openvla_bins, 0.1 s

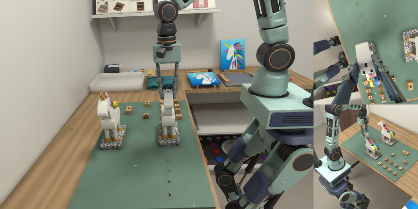R 42 -44 808, 5 91 42, -100 4 2, 33. Base. Camera 547, -4 -91 -42

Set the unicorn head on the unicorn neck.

128 130 129 128 128 128 49 128 128 128
